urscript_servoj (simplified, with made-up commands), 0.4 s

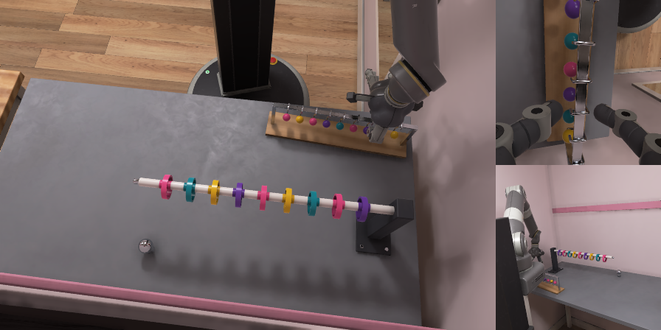R joints -26 47 -7 95 -147 -57 45, 551 230 925, -19 7 -98, -91 37 21, 34, tips 0 -30 176, 30 124 157, 0 28 178, -30 125 157. Torso joints 858. Base. Camera 957 -191 1784, -37 7 -92, 20 98 0
servoj([-0.4597, 0.8189, -0.1255, 1.6603, -2.5676, -0.9899, 0.7896])
rq_move(198)
set_thumb([0.000, -0.030, 0.176])
set_index([0.030, 0.124, 0.157])
set_middle([0.000, 0.028, 0.178])
set_ring([-0.030, 0.125, 0.157])
set_torso([0.858])
set_base([0.000, 0.000, 0.0000])

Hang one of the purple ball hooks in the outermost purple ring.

servoj([-0.4800, 0.8222, -0.1519, 1.6571, -2.5411, -0.9966, 0.7751])
rq_move(221)
set_thumb([0.000, -0.021, 0.176])
set_index([0.030, 0.125, 0.157])
set_middle([0.000, 0.021, 0.178])
set_base([0.000, 0.000, -0.0001])
